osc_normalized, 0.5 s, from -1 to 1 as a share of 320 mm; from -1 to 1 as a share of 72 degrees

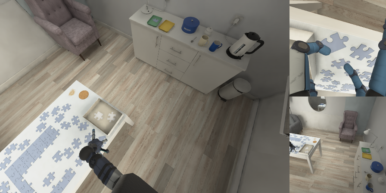R -17 296 66, -1 21 -98, -86 49 12, 48, tips 0 -32 133, 114 0 129, 0 32 132, -114 0 130. Base. Camera 246 30 926, 30 20 -93, 56 -83 0

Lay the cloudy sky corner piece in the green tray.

[0.011, 0.021, -0.174, -0.153, -0.008, 0.019, 0.36, 0.000, 0.000, 0.000, 0.000, 0.000, 0.000, 0.000, 0.000, 0.000, 0.000, 0.000, 0.000, 0.000, 0.000, 0.000]
